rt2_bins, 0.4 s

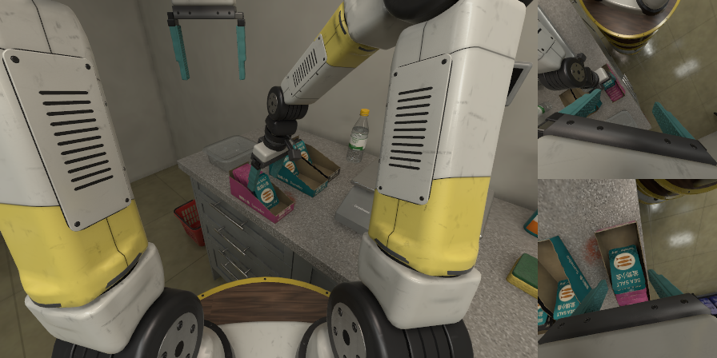R 548 1 95, 22 22 -95, -70 71 0, 86. L 503 104 406, 0 0 -100, 0 100 0, 110. Camera -48 -2 509, 82 -2 -57, -2 -100 0

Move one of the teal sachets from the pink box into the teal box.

0 129 129 122 128 128 128 125 128 128 128 128 128 128 0
